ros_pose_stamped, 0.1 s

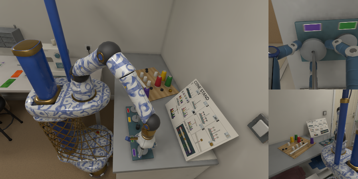R 419 -359 900, 0 1 -100, 50 87 1, 55, tips 0 -35 146, 31 17 146, -31 18 146. Base. Camera 274 -671 1603, 13 74 -66, 99 -10 9
pose: {position: {x: 0.4190, y: -0.3588, z: 0.8997}, orientation: {x: -0.259, y: -0.966, z: -0.005, w: 0.001}}
gripper: {position: 0.0554}
thumb: {thumb_x: 0.0000, thumb_y: -0.0352, thumb_z: 0.1463}
index: {index_x: 0.0314, index_y: 0.0171, index_z: 0.1464}
middle: {middle_x: -0.0310, middle_y: 0.0184, middle_z: 0.1464}
base: {forward: 0.0000, left: 0.0000, turn_left: 0.000}

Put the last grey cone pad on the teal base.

pose: {position: {x: 0.4190, y: -0.3589, z: 0.8997}, orientation: {x: -0.259, y: -0.966, z: -0.005, w: 0.001}}
gripper: {position: 0.0676}
thumb: {thumb_x: 0.0000, thumb_y: -0.0404, thumb_z: 0.1462}
index: {index_x: 0.0374, index_y: 0.0211, index_z: 0.1464}
middle: {middle_x: -0.0370, middle_y: 0.0214, middle_z: 0.1464}
